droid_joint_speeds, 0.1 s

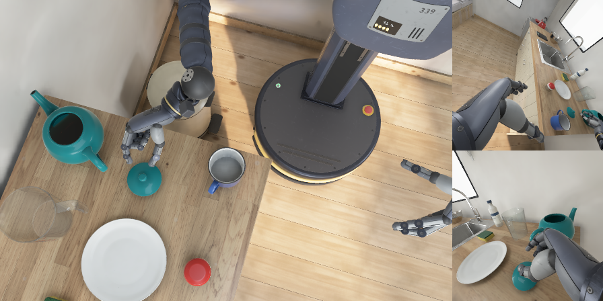R joints -12 47 7 124 -5 -69 118, 512 -461 1014, 78 6 -62, 19 -97 15, 20, tips 15 22 124, 15 72 126, 6 43 74, -10 40 67, -21 39 60. L joints 40 39 -21 133 61 -81 99, 466 74 1179, 1 -88 -47, -95 -17 28, 96, tips 15 12 123, 21 -106 124, 4 -106 125, -13 -107 122, -28 -104 102. Torso joints 757. Camera 672 -219 1990, -23 -6 -97, -28 96 1

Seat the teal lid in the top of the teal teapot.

[-0.06, -0.10, 0.04, 0.06, 0.05, -0.27, 0.35, 0.78, 0.000, 0.000, 0.000, 0.000, 0.000, 0.000, 0.000, 0.000, 0.000, 0.000, 0.000, 0.000, 0.000, 0.000, 0.000, 0.02, 0.00, 0.00, 0.00, 0.01, -0.01, 0.01, 0.00, 0.000, 0.000, 0.000, 0.000, 0.000, 0.000, 0.000, 0.000, 0.000, 0.000, 0.000, 0.000, 0.000, 0.000, 0.000, -0.006]
